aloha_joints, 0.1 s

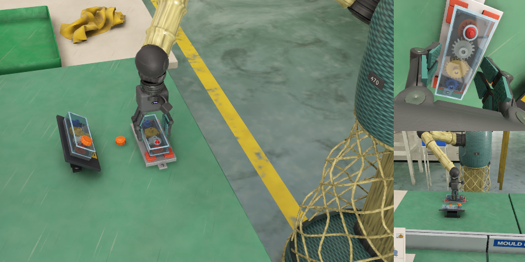R joints 118 36 41 101 -71 -56 -38, 763 -222 52, 0 -1 -100, 100 -5 1, 70. Torso joints 666. Base. Camera 1098 850 961, -32 -71 -63, -93 37 4
[2.051, 0.620, 0.712, 1.755, -1.239, -0.982, -0.657, 0.63, 0.666, 0.000, 0.000, 0.000]

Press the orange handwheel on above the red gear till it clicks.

[2.072, 0.627, 0.731, 1.733, -1.210, -1.024, -0.703, 0.63, 0.665, 0.000, 0.000, 0.000]
